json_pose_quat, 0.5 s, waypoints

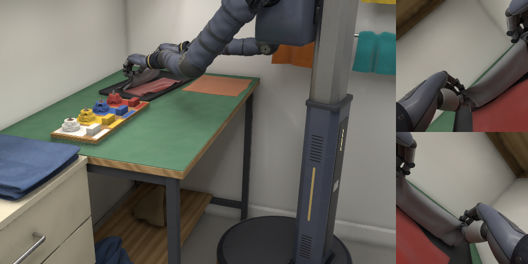R 754 -168 80, 60 6 -80, 78 21 59, 0, tips 16 52 119, 22 61 126, 3 55 124, -12 51 122, -27 53 110. L 730 42 79, 59 6 -80, -80 4 -59, 0, tips 19 -48 121, 21 -60 126, 4 -43 123, -13 -47 121, -27 -49 110. Base. Camera -579 1457 596, 52 -76 -38, -83 -56 0
{"right": {"position": [0.754, -0.168, 0.080], "rotation": [0.225, 0.590, 0.743, 0.220], "gripper": 0.000, "thumb": [0.016, 0.052, 0.119], "index": [0.022, 0.061, 0.126], "middle": [0.003, 0.055, 0.124], "ring": [-0.012, 0.051, 0.122], "little": [-0.027, 0.053, 0.110]}, "left": {"position": [0.730, 0.042, 0.079], "rotation": [0.245, -0.666, 0.677, -0.198], "gripper": 0.000, "thumb": [0.019, -0.048, 0.121], "index": [0.021, -0.060, 0.126], "middle": [0.004, -0.043, 0.123], "ring": [-0.013, -0.047, 0.121], "little": [-0.027, -0.049, 0.110]}, "base": [0.000, 0.000, 0.000]}

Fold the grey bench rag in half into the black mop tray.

{"right": {"position": [0.733, -0.170, 0.067], "rotation": [0.228, 0.590, 0.742, 0.224], "thumb": [0.020, 0.077, 0.102], "index": [0.019, 0.034, 0.114], "middle": [0.005, 0.046, 0.119], "ring": [-0.012, 0.052, 0.122], "little": [-0.027, 0.055, 0.110]}, "left": {"position": [0.710, 0.039, 0.065], "rotation": [0.247, -0.665, 0.676, -0.199], "thumb": [0.021, -0.079, 0.101], "index": [0.019, -0.034, 0.114], "middle": [0.005, -0.036, 0.119], "ring": [-0.013, -0.048, 0.121], "little": [-0.027, -0.050, 0.110]}, "base": [0.000, 0.000, -0.001]}
